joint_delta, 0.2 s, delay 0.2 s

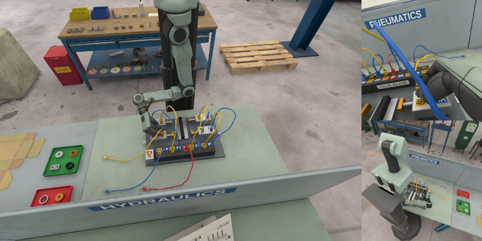R joints 67 -14 111 60 -102 -31, 348 -101 103, 16 71 -68, 98 -17 6, 0, tips 21 44 148, 22 70 149, 8 54 76, -14 51 67. Torso joints 743. Base. Camera 973 75 1033, -62 -4 -79, -5 100 -1

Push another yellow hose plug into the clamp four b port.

R501497486496508485500t505533484i507465482m500500500r500499500
